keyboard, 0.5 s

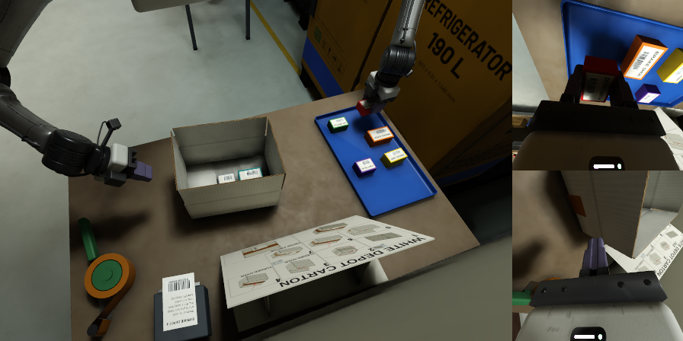R -261 622 339, 66 74 13, 73 -67 15, 0. L 406 710 661, -3 100 -1, 33 0 -94, 43. Base. Camera 808, 2 87 49, 100 -2 0

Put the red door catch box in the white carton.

L> a82 r66 s51 e2 x12
